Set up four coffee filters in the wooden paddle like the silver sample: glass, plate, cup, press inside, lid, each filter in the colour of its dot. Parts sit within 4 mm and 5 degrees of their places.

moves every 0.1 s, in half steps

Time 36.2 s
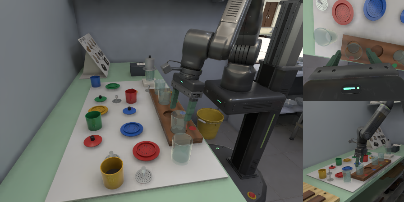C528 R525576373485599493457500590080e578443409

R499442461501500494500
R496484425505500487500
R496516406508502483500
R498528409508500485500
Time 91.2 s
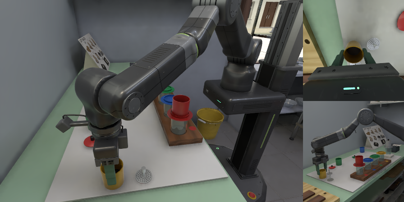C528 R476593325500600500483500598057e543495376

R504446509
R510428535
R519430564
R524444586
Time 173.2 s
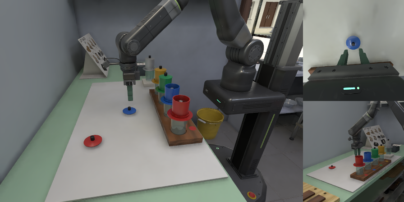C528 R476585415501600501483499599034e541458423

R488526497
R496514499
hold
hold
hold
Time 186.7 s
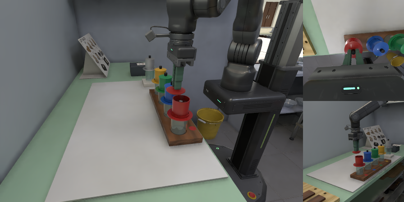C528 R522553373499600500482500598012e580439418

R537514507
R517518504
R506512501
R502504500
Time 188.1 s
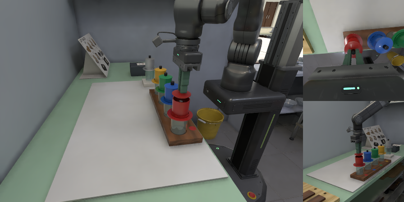C528 R526557374500600500482500598012e582439418

R503514503
R502518500
R502516500
R501510502
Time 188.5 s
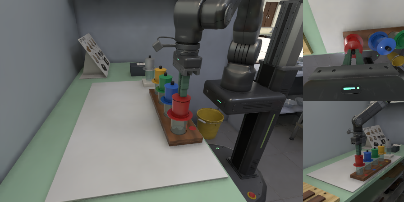C528 R526560374500600500482499598012e581440416

R501506502498500500522
hold
hold
hold
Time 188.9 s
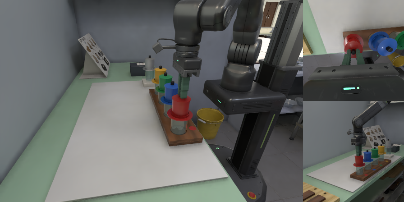C528 R526561374500600500482500598027e580440416

hold
hold
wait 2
R501476502
R500452506
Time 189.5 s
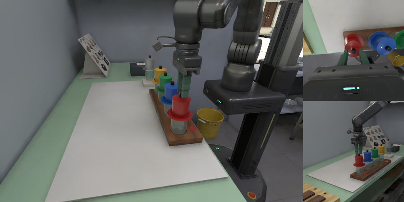C528 R526558374500600500482500598034e581439416

R503430521
R505420538
R508420551
R506428557500500500540
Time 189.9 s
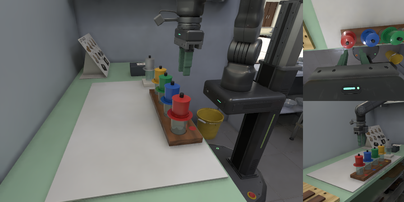C528 R527542382500600499482501598034e589434428

R505440553500502498540
R506452543500500498540
R505466530502500500540
R503478521502500500540
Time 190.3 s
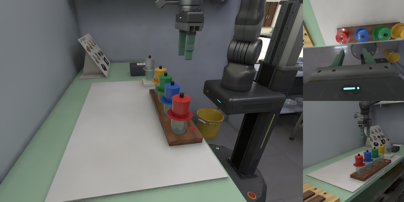C528 R528532390500600500483500598068e595432437

R501490511500500500540
R500496502500500500536
hold
hold
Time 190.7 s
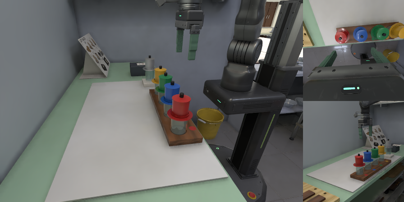C528 R528532391500600500483500598110e596432438

hold
hold
hold
hold
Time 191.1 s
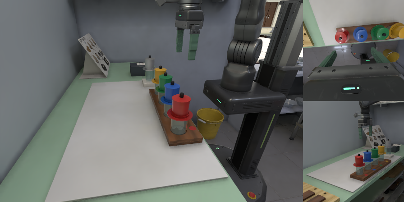C528 R528532391500600500483500598110e596432438

hold
hold
hold
hold
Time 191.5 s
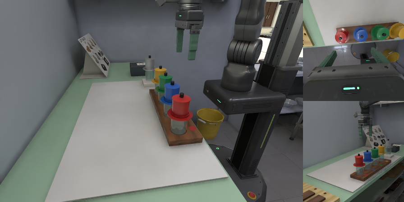C528 R528532391500600500483500598110e596432438

done
